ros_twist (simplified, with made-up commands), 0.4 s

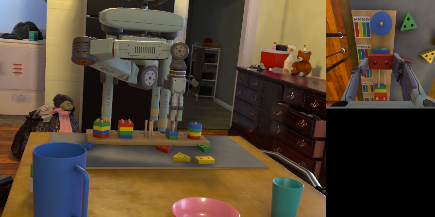R 548 93 120, 0 0 -100, 100 5 0, 60. Base. Camera 2036 -239 451, -96 19 -20, 17 98 8

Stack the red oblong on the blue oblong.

twist: {linear: {x: 0.000, y: -0.002, z: -0.010}, angular: {x: 0.00, y: 0.00, z: 0.00}}
gripper: {position: 0.051}
cmd_vel: {linear: {x: 0.000, y: 0.000}, angular: {z: 0.000}}
